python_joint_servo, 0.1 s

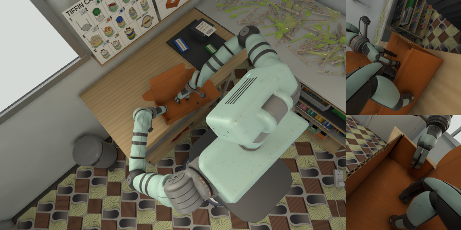R joints 79 50 -104 106 53 -23 40, 430 -75 775, 0 0 -100, 43 90 0, 34, tips 12 16 104, 18 63 105, 4 63 105. L joints 36 34 -38 99 88 -75 -45, 461 71 794, 33 -8 -94, 22 98 0, 16, tips 13 -29 103, 18 -58 105, 3 -57 104. Torso joints 242. Base. Camera 67 208 1764, 32 -17 -93, -66 -75 -9
right.servo_j([1.382, 0.878, -1.823, 1.844, 0.928, -0.408, 0.699])
right.gripper.move(0.034)
right.move_thumb(0.012, 0.016, 0.104)
right.move_index(0.018, 0.063, 0.105)
right.move_middle(0.004, 0.063, 0.105)
left.servo_j([0.627, 0.586, -0.655, 1.723, 1.531, -1.310, -0.788])
left.gripper.move(0.016)
left.move_thumb(0.013, -0.029, 0.103)
left.move_index(0.018, -0.058, 0.105)
left.move_middle(0.003, -0.057, 0.104)
torso.move(0.242)
base.move(0.000, 0.000, 0.000)

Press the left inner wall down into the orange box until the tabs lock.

right.servo_j([1.359, 0.872, -1.824, 1.827, 0.912, -0.400, 0.694])
right.gripper.move(0.048)
right.move_thumb(0.014, 0.004, 0.105)
right.move_index(0.018, 0.065, 0.105)
right.move_middle(0.003, 0.066, 0.106)
left.servo_j([0.631, 0.586, -0.656, 1.725, 1.529, -1.313, -0.781])
left.gripper.move(0.000)
left.move_thumb(0.017, -0.056, 0.090)
left.move_index(0.017, -0.038, 0.099)
left.move_middle(0.004, -0.049, 0.101)
